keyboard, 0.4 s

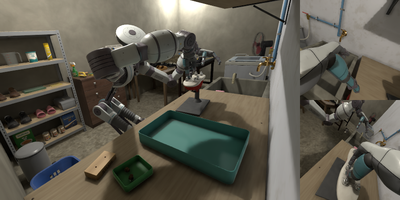R 234 244 976, 2 100 -1, 56 0 83, 11, tips 21 36 153, 23 80 155, 9 54 92. L 513 245 1363, 1 68 -73, -100 3 2, 119, tips 21 13 152, 30 -130 154, 6 -130 154. Camera 467, -3 37 93, 100 8 0

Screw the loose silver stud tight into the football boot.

R> w1 q9 x9 thumb 0 6 0 index 0 -8 0
